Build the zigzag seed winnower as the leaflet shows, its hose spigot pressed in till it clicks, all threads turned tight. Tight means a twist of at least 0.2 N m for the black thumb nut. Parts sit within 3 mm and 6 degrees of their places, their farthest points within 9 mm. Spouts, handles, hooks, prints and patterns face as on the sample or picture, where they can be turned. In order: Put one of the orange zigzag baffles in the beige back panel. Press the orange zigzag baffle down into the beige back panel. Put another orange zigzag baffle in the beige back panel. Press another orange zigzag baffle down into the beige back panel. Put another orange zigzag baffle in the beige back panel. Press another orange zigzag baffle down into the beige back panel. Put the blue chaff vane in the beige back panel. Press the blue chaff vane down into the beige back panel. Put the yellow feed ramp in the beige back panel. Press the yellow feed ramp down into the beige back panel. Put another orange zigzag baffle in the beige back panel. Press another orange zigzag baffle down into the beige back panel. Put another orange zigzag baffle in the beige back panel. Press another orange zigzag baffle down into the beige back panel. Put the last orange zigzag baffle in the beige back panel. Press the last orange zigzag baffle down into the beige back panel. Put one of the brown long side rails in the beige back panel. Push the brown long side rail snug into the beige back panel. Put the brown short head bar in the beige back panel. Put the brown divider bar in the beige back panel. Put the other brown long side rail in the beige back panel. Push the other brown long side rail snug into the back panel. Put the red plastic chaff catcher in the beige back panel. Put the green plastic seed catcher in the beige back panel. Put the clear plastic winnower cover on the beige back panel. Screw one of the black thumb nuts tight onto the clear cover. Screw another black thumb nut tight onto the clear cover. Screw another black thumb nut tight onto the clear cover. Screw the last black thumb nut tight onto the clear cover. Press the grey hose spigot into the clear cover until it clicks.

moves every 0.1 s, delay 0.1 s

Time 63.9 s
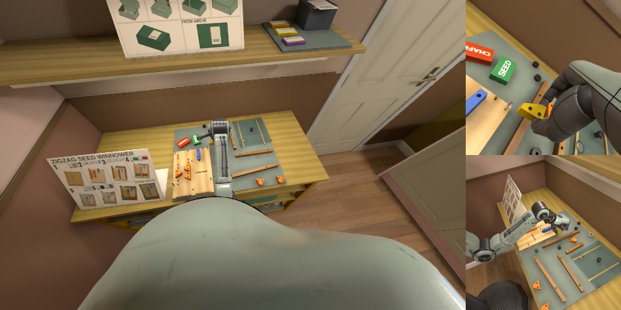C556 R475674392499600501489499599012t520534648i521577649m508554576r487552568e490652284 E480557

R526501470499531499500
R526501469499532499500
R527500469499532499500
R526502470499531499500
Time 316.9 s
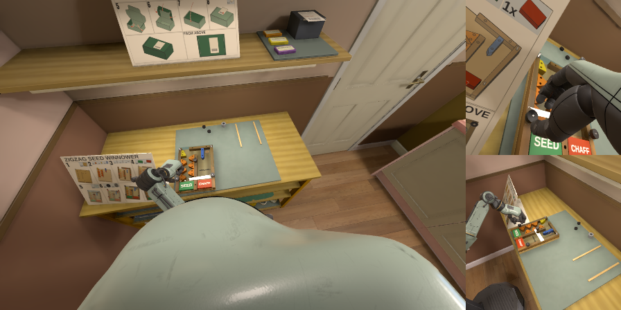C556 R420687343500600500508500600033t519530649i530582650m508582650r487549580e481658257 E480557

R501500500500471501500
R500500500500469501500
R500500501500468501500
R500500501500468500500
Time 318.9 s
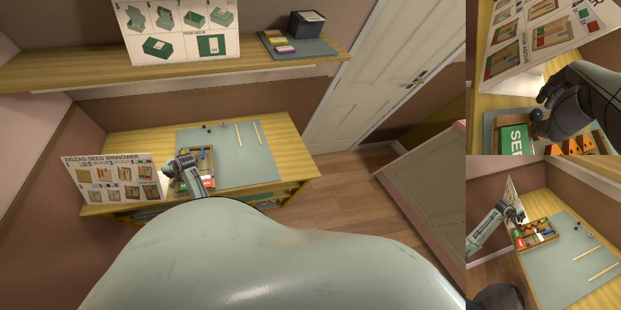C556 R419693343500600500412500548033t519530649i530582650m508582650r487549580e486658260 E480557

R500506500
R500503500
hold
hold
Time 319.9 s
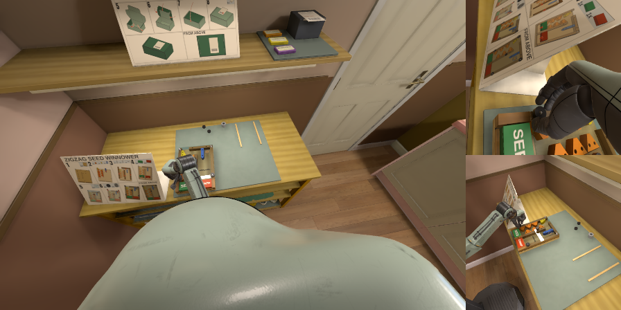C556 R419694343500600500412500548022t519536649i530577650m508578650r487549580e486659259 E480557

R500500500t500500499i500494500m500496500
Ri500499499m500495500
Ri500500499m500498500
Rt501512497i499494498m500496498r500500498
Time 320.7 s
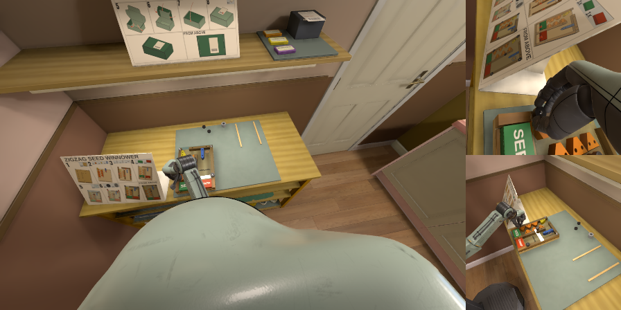C556 R419694343500600500416500555015t519539648i531572650m508573649r487549576e487659257 E480557

R500500500501531500500t505523492m499489495r500500497
R501500501501527500500i498489496r500501497
R501500502500521500500t510525491i498488496m499486494r500501497
R502499502500514500500t513528490i497487495m499484493r500501497
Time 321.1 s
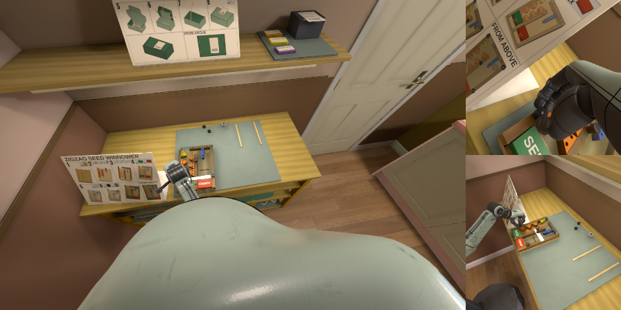C556 R419695343499600500446500584013t512540647i531570649m508575650r487549572e488659253 E480557

Rt515530489m499483492r500501497
Rt516530489r500501497
Rt517530489r500501498
hold
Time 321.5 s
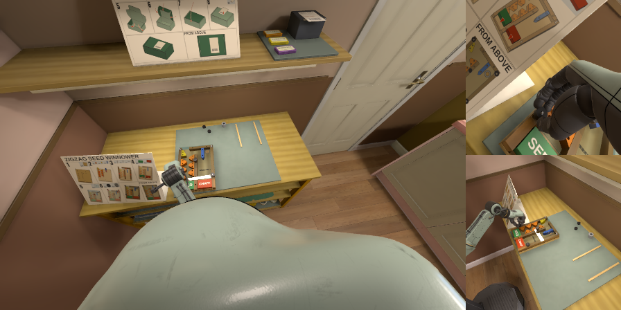C556 R419694343499600500452500588013t511540647i532569649m509575650r487551568e488659252 E480557

Rt510517495i498493497m499490496
Rt501502500i500499500m500499500r500500501
R503500501501502500500t500499500i500501500m500501500
R502500501500503500500
Rt501499500i499500500m500501500
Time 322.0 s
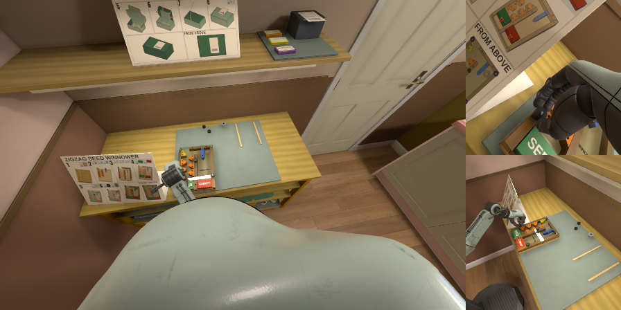C556 R419694343499600501454499589017t510538647i532572650m509577650r487551569e488659252 E480557

Ri499500500
R501500500500500499500t500496500i500503500m500504500
Rt504491500i500510499m500507499r500498505
Rt506493501i499511499m499505500r500499506
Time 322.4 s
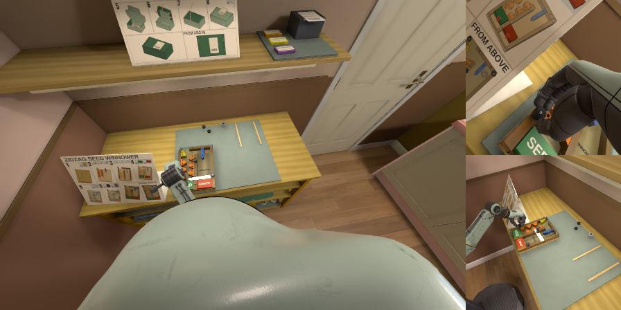C556 R419694343500600500455500589025t512534648i532576650m509580650r487550570e488659252 E480557

Rt507496501i499508500r500499507
Ri499502501r500499506
R500496500t503497501i499503501m500503500
R500489501t501496500i500503500m500504500r500499503
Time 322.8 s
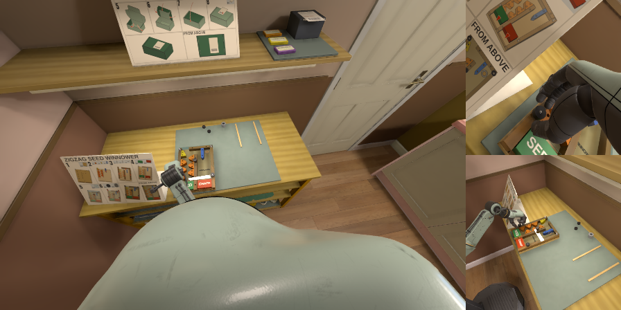C556 R419694343500600500455500589035t518529649i531584650m508583650r487548578e488659252 E480557

R502478508500502500500i500503500
R505467518500506500500r500500501
R509459533500510500500t501499500
R513456547499514500500
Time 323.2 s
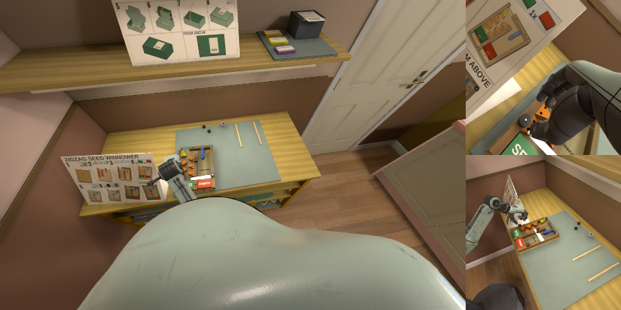C556 R422680351500600501463499593041t519526648i531587650m508587650r487548580e483658261 E480557

R514455554500515500500
R514454554500515500500
R512455543500513499500
R509454529500509499500
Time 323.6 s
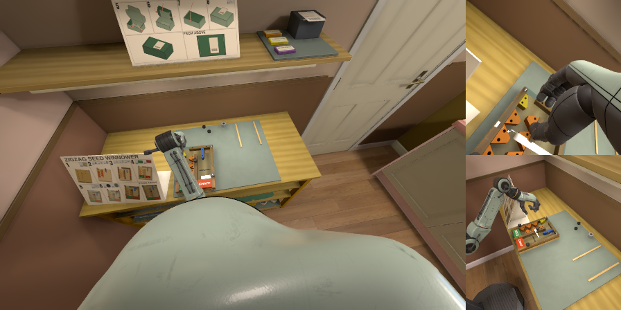C556 R428661373499600500484500599042t520526649i531587650m508587650r487548580e473651281 E480557

R505456516501505499500
R501461506501502500500
R499471500
R500482499
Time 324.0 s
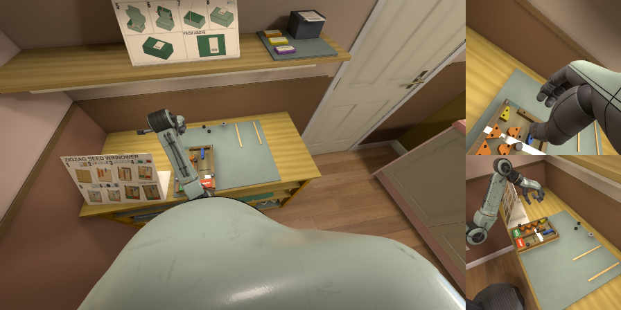C556 R429644377499600500489500599042t520526649i531587650m508587650r487548580e468645292 E480557

R500492500
hold
hold
hold
B504500500
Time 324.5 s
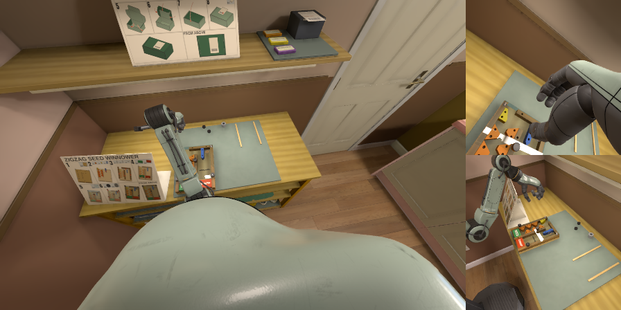C556 R429642377500600500488500599042t520526649i531587650m508587650r487548580e467644293 E480557

B514500500
B524500500
B524500500
B514500500
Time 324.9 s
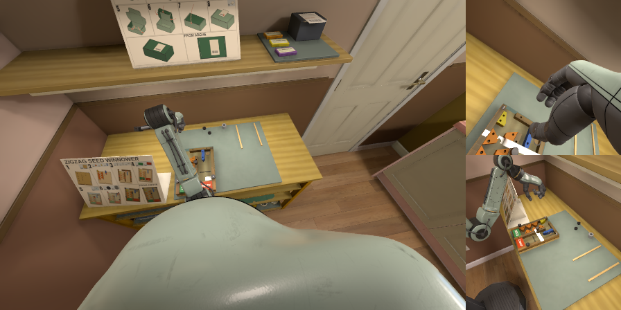C556 R429641377499600501488499599042t520526649i531587650m508587650r487548580e467644295 E480557

hold
hold
hold
hold
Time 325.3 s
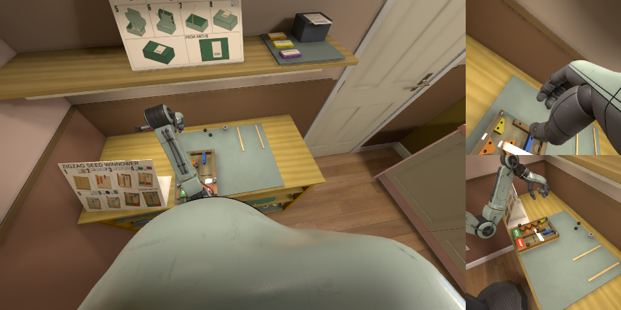C556 R429641378499600501488499599042t520526649i531587650m508587650r487548580e467644294 E480557

hold
hold
hold
hold
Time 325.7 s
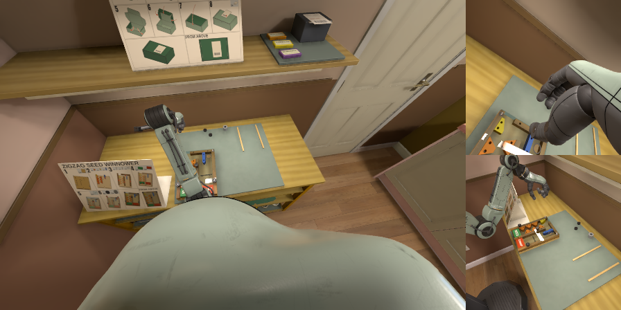C556 R429642377500600500488500599042t520526649i531587650m508587650r487548580e467644292 E480557

hold
R502505509500502500500
R504511519500505500500
R508521532500509500500
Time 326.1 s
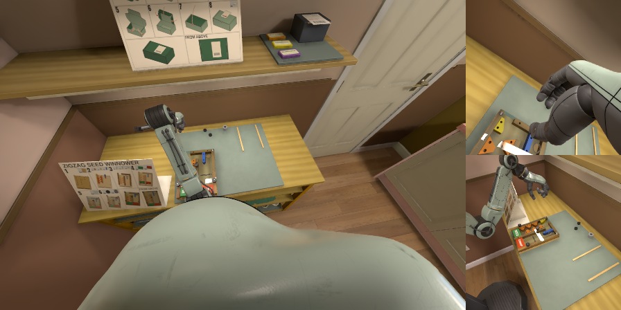C556 R430643380500600500490500600042t520526649i531587650m508587650r487548580e468643294 E480557

R512530543500513500500
R514536548500515500500
R513538548501515500500
R512540543501513500500
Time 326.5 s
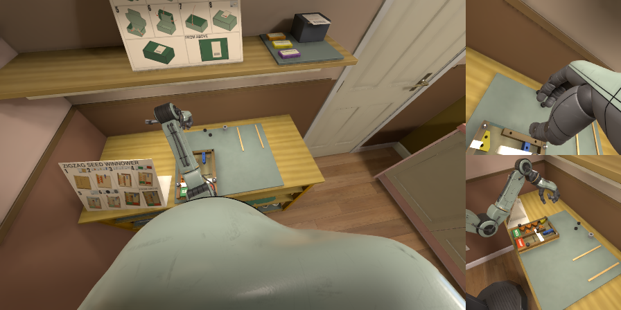C556 R435657398500600499510501600042t520526649i531587650m508587650r487548580e468639301 E480557

R509543535501510500500
R507544523502507500500
R503542510
R501535502502501500500
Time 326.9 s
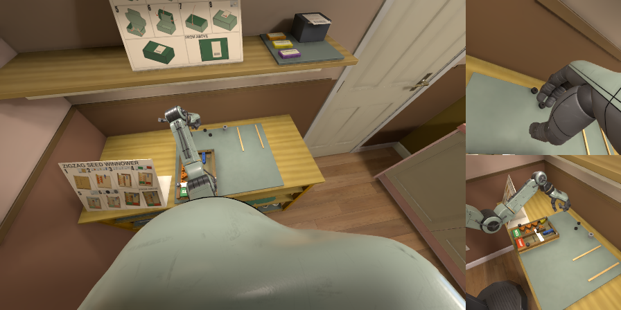C556 R438675411500600499523501597042t520526649i531587650m508587650r487548580e469637304 E480557

R500524500
R499513500
hold
hold
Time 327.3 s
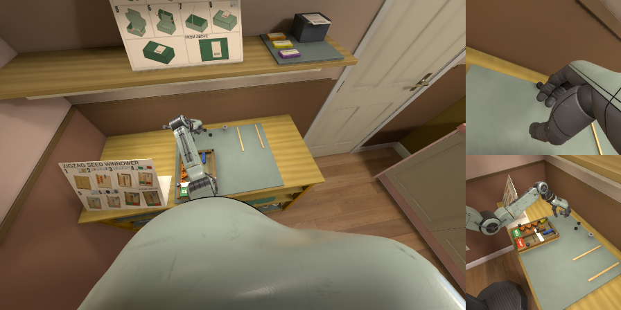C556 R438685412500600500523500597042t520526649i531587650m508587650r487548580e469638302 E480557

hold
hold
hold
Re500504501
Re500507501
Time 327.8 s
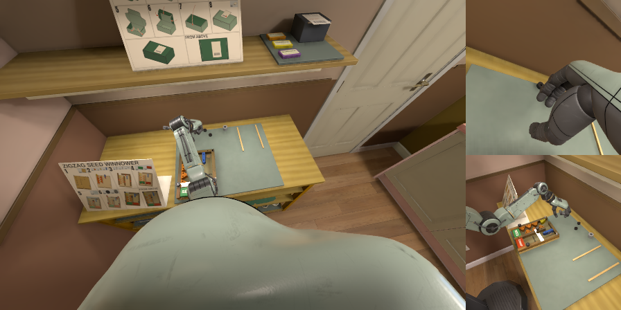C556 R438684412500600500523500597042t520526649i531587650m508587650r487548580e469639302 E480557

R500499500e500508502
Re499508502
Re499510502
Re499512503
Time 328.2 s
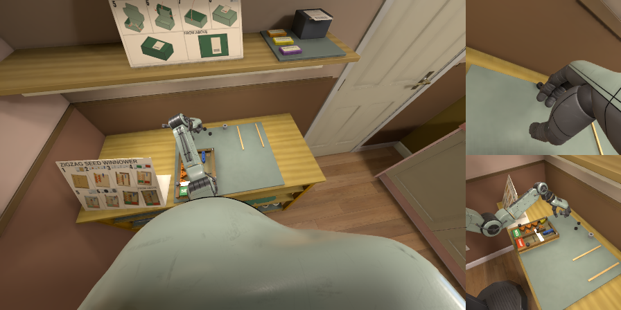C556 R438680412500600500523500597042t520526649i531587650m508587650r487548580e469639303 E480557

R500499500e499513504
Re499513504
Re498514504
Re498515505
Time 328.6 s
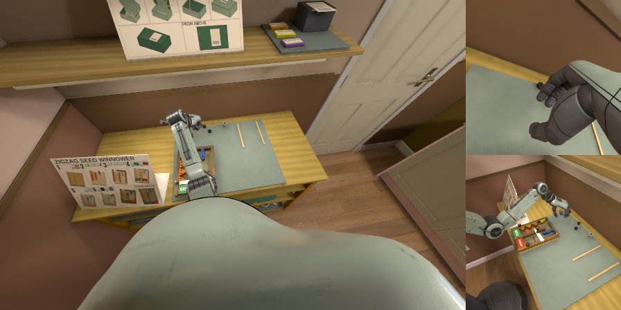C556 R438673412500600501523499597042t520526649i531587650m508587650r487548580e468638304 E480557

Re498515505
Re498515505
Re498515506
Re498515506
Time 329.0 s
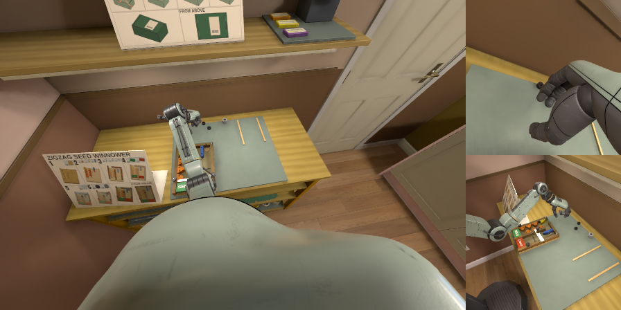C556 R438664412500600501523499597042t520526649i531587650m508587650r487548580e467636306 E480557

Re497514506
Re497513506
Re498513506
Re497513507
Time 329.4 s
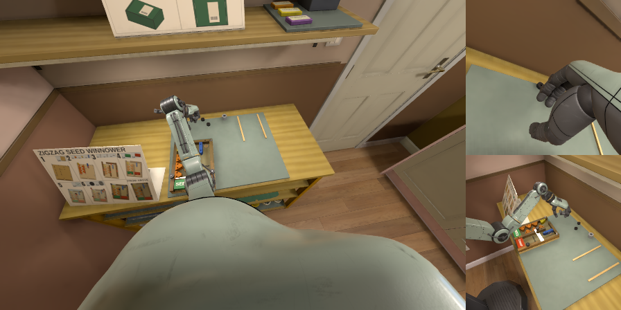C556 R438656412500600501523500597042t520526649i531587650m508587650r487548580e466634309 E480557

Re497513507
Re497513507
Re497513507
Re497512507
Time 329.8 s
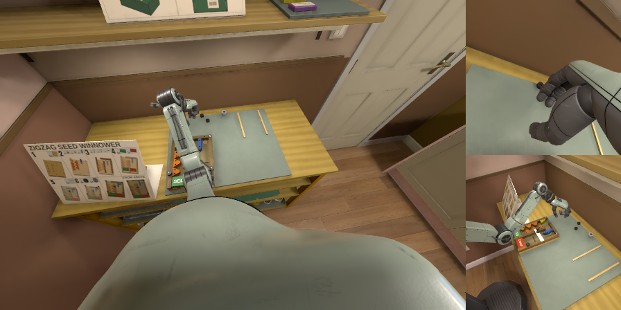C556 R438647412500600501523499597042t520526649i531587650m508587650r487548580e465631311 E480557

Re497512507
Re497512508
R500500500e497512508
Re498509506
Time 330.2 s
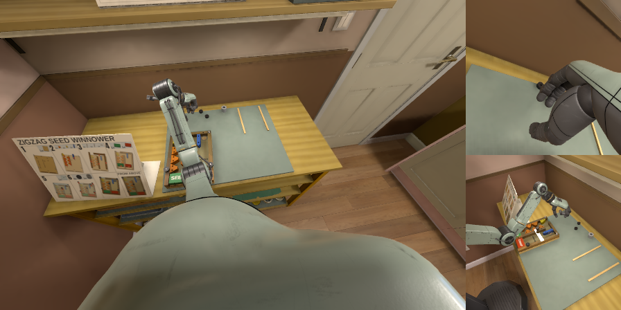C556 R438638412500600501523499597042t520526649i531587650m508587650r487548580e464627314 E480557

Re498506505
Re499505504
Re499505503
R500501500
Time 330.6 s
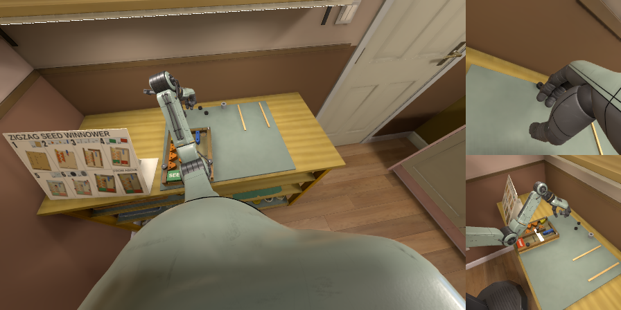C556 R438632412500600500523500597042t520526649i531587650m508587650r487548580e463625316 E480557

Re499503502
hold
hold
hold
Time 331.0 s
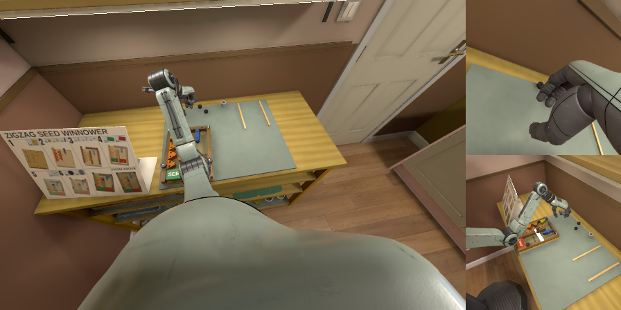C556 R438631412500600500523500597042t520526649i531587650m508587650r487548580e463623317 E480557

hold
R502501505500502500500
R504501513500504500500
R507501524500507500500
